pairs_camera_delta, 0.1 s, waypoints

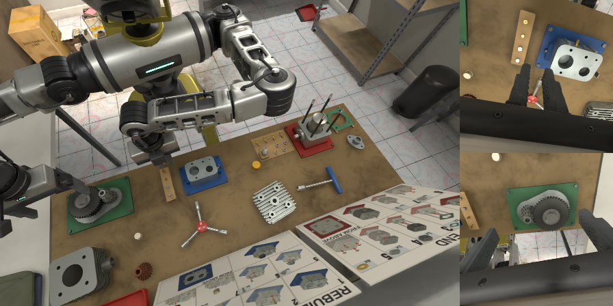R -406 115 517, 1 45 89, -88 42 -21, 110. L -186 27 628, 1 46 89, 92 -35 16, 18. Base. Camera 736, -1 -45 -89

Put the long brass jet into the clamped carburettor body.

R: position x=+0 y=+0 z=+0 | L: position x=-34 y=-2 z=+46 rotation rx=+0.2 ry=+0.6 rz=+2.0 | base forward=+0 left=+0 turn_left=+0.0
